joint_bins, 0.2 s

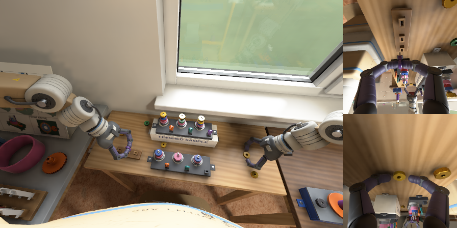R joints 83 55 -116 99 -40 6 -43, 359 -281 2, 4 40 -91, -100 10 0, 35, tips 0 -26 130, 0 25 131. L joints 93 53 -115 125 -47 -3 -27, 295 197 75, -2 -42 -91, 100 -5 1, 3, tips 0 10 130, 0 -10 131. Torso joints 462. Base. Camera 99 10 583, 61 8 -79, 12 -99 0

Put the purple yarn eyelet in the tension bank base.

128 128 128 128 128 128 128 71 128 128 128 128 128 128 131 100 129 142 130 110 167 1 128 127 127 128 130 127 128 128 128 128
